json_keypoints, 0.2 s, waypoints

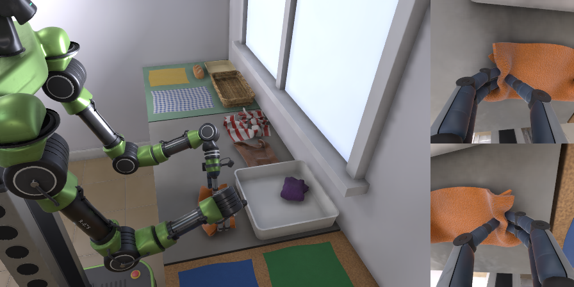R 535 -102 38, 1 10 -99, -7 -99 -11, 7, tips 0 -13 146, 12 11 147, -12 11 148. L 547 73 39, -1 -11 -99, -7 -99 11, 6, tips 0 13 146, 12 -10 148, -12 -10 148. Base. Camera 338 -842 975, 19 78 -60, 97 -24 -1
{"right": {"points": [533.8, -114.6, 157.7, 536.0, -88.8, 39.7, 534.2, -115.3, 36.9], "thumb": [0.0, -12.8, 146.2], "index": [11.5, 11.2, 147.2], "middle": [-11.5, 10.9, 147.6]}, "left": {"points": [548.3, 85.8, 158.6, 546.4, 60.3, 40.7, 548.1, 85.8, 37.9], "thumb": [0.0, 12.8, 146.3], "index": [11.5, -10.1, 147.7], "middle": [-11.5, -9.7, 148.1]}, "base": [0.0, 0.0, 0.000]}

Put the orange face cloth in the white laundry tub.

{"right": {"points": [532.7, -115.1, 178.0, 534.4, -92.6, 59.7, 533.1, -112.5, 57.6], "thumb": [0.0, -11.2, 145.0], "index": [11.5, 10.0, 146.3], "middle": [-11.5, 3.9, 146.6]}, "left": {"points": [547.3, 86.6, 177.9, 545.5, 64.0, 59.6, 546.8, 83.9, 57.5], "thumb": [0.0, 10.2, 145.6], "index": [11.5, -2.1, 146.7], "middle": [-11.5, -0.7, 146.1]}, "base": [0.0, 0.2, 0.000]}
